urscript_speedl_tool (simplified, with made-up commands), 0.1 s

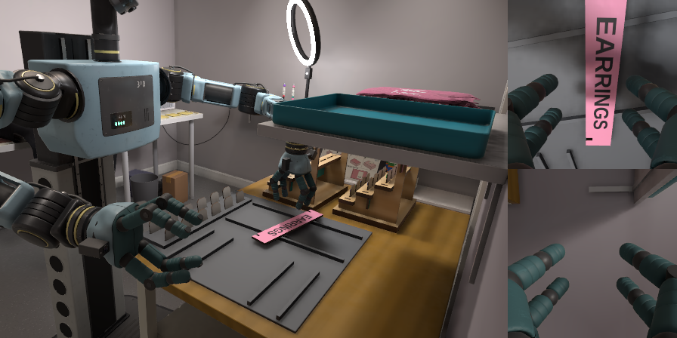R -76 247 409, 96 1 -27, 1 -100 -1, 48, tips 18 -32 131, 19 32 131, -19 32 131, -19 -32 131. L 123 377 899, 0 100 1, 72 1 -70, 60, tips 18 38 131, 19 -39 131, -19 -38 131, -19 38 130. Base. Camera 470, 2 31 95, 100 -5 0

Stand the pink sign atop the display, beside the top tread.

right: speedl(in_tool([0.000, 0.000, 0.000, 0.00, 0.00, 0.00]), a=5)
right: rq_move(145)
right: set_thumb([0.000, 0.000, 0.000])
right: set_index([0.000, 0.000, 0.000])
right: set_middle([0.000, 0.000, 0.000])
right: set_ring([0.000, 0.000, 0.000])
left: speedl(in_tool([-0.004, 0.003, 0.003, 0.01, -0.01, -0.03]), a=5)
left: rq_move(118)
left: set_thumb([0.000, 0.000, 0.000])
left: set_index([0.000, 0.000, 0.000])
left: set_middle([0.000, 0.000, 0.000])
left: set_ring([0.000, 0.000, 0.000])
set_base([0.000, 0.000, 0.00])
